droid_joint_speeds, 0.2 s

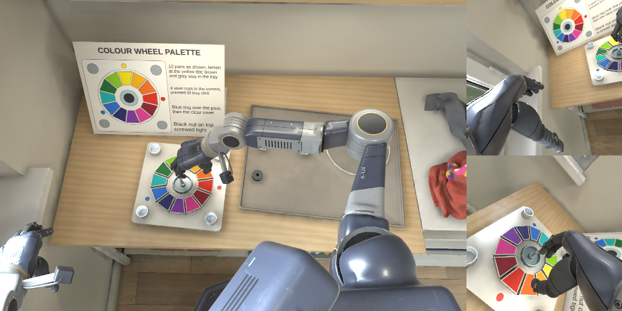R joints 28 82 -99 86 95 -45 -23, 486 14 853, 3 0 -100, 23 97 0, 48, tips 15 15 124, 24 78 125, 6 79 125, -10 40 66, -21 39 59. L joints -91 -66 145 128 83 -113 19, 317 354 1052, 0 0 -100, -100 0 0, 96, tips 15 12 123, 21 -106 124, 4 -106 125, -13 -107 122, -28 -104 102. Torso joints 527. Base. Camera 70 39 1847, 39 -13 -91, -33 -95 0

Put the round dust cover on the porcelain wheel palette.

[0.78, -0.04, 0.00, 0.31, 0.26, -0.17, -0.60, 0.54, 0.001, 0.001, 0.000, 0.001, -0.005, 0.000, 0.000, -0.011, 0.000, -0.005, 0.000, -0.001, -0.001, 0.006, -0.004, -0.01, -0.02, 0.01, -0.02, 0.02, 0.00, 0.00, 0.00, 0.000, 0.000, 0.000, 0.000, 0.000, 0.000, 0.000, 0.000, 0.000, 0.000, 0.000, 0.000, 0.000, 0.000, 0.000, -0.007, 0.000, 0.000, 0.00]
